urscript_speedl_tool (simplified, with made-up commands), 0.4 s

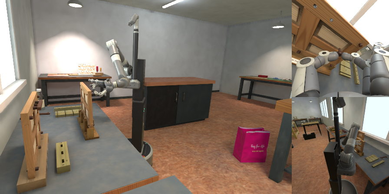R -437 292 1437, -91 26 -32, -41 -59 70, 7, tips 0 -18 158, 30 103 174, 0 13 160, -30 95 176. Base. Camera 567, 1 22 97, 100 -5 0

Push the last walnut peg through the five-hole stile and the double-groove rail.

speedl(in_tool([0.178, -0.129, -0.041, -0.19, 0.52, -0.18]), a=5)
rq_move(255)
set_thumb([0.000, 0.000, 0.000])
set_index([0.000, 0.000, 0.000])
set_middle([0.000, 0.000, 0.000])
set_ring([0.000, 0.000, 0.000])
set_base([0.000, 0.000, 0.000])
